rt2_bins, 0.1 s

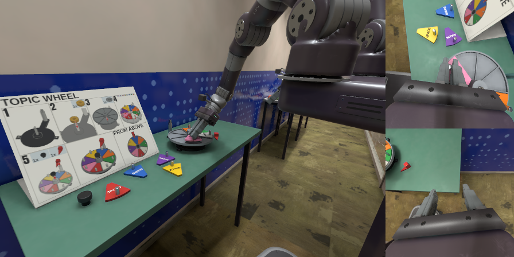R 480 -315 186, 54 31 -78, 50 -87 0, 62. L 459 214 88, 2 69 -73, 100 -3 0, 10. Base. Camera -139 621 361, 78 -53 -32, -55 -83 3

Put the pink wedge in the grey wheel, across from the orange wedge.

0 128 128 128 128 128 128 87 128 128 127 128 128 128 255 128 128 128
